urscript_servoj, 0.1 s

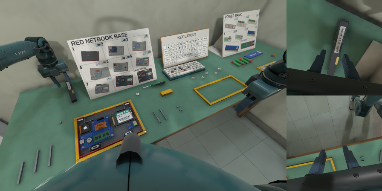R joints 71 92 -65 126 -86 94 14, 318 -390 974, 0 1 -100, -33 94 1, 43. L joints 91 35 -110 41 -75 79 33, 610 389 887, 0 0 -100, 48 -88 0, 43. Torso joints 376. Base. Head -5 48. Camera 108 -7 1302, 67 -6 -74, -9 -100 0
servoj([1.2386, 1.6144, -1.1338, 2.1913, -1.4942, 1.6414, 0.2492]) # right
rq_move(155) # right
servoj([1.5926, 0.6104, -1.9134, 0.7160, -1.3078, 1.3715, 0.5742]) # left
rq_move(155) # left
set_torso([0.376])
set_base([0.000, 0.000, 0.0000])
set_head([-0.0852, 0.8369])

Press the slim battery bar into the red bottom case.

servoj([1.2388, 1.6130, -1.1343, 2.1914, -1.4955, 1.6418, 0.2508]) # right
servoj([1.5478, 0.5516, -1.9032, 0.6018, -1.2958, 1.3635, 0.5315]) # left
